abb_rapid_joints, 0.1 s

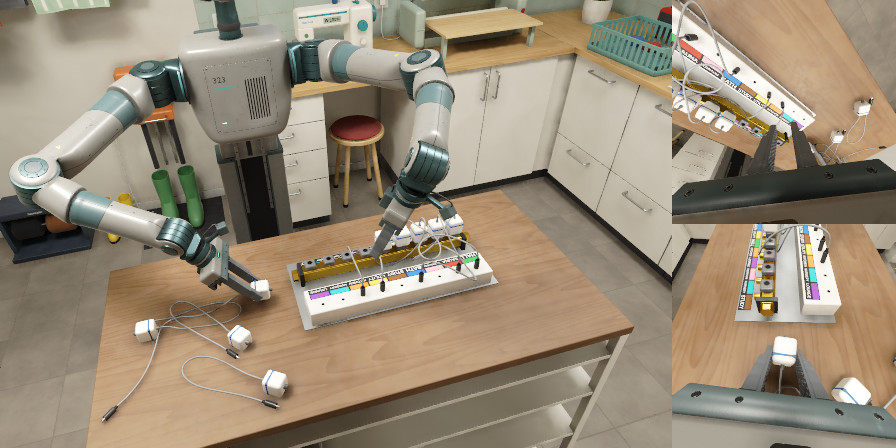R joints 81 42 -105 105 -84 38 -28, 581 -76 50, 5 59 -81, 99 -13 -4, 39. L joints 102 28 -112 59 -51 87 75, 714 210 221, -24 -29 -93, 76 -65 1, 26. Torso joints 770. Base. Camera 1502 -71 949, -77 18 -62, 27 96 -5
T_ROB_R: MoveAbsJ [80.9,42.3,-104.9,104.9,-83.9,38.4,-27.6], vmax, fine, tool0;
T_ROB_R: g_MoveTo 39.0;
T_ROB_L: MoveAbsJ [101.6,27.8,-111.5,58.6,-51.3,86.6,75.1], vmax, fine, tool0;
T_ROB_L: g_MoveTo 25.5;
Set_torso [770.4];
Set_base [0.0,0.0,0.0];

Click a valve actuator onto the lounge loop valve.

T_ROB_R: MoveAbsJ [78.6,48.1,-103.9,111.9,-76.5,34.9,-25.1], vmax, fine, tool0;
T_ROB_R: g_MoveTo 29.0;
T_ROB_L: MoveAbsJ [101.6,27.8,-111.6,58.7,-51.3,86.6,75.2], vmax, fine, tool0;
